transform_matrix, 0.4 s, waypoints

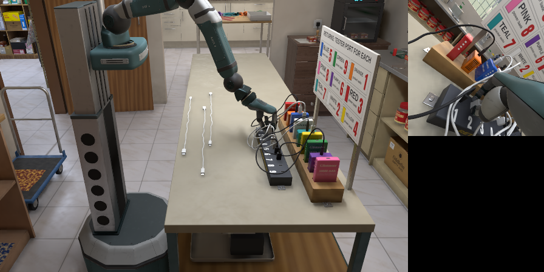R 668 -238 49, 14 -16 -98, 95 -26 18, 0, tips 7 39 122, 16 61 126, 6 45 62. Base. Camera 437 -1444 639, -2 89 -45, 100 1 -1
matrix: 0.278 0.950 0.140 0.668 0.954 -0.256 -0.158 -0.238 -0.114 0.178 -0.977 0.049; gripper: 0.000; thumb: 0.007 0.039 0.122; index: 0.016 0.061 0.126; middle: 0.006 0.045 0.062
base: 0.000 0.000 0.000

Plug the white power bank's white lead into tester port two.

matrix: 0.286 0.949 0.130 0.666 0.952 -0.266 -0.149 -0.239 -0.107 0.167 -0.980 0.047; gripper: 0.016; thumb: 0.016 0.024 0.124; index: 0.015 0.069 0.125; middle: 0.006 0.043 0.074
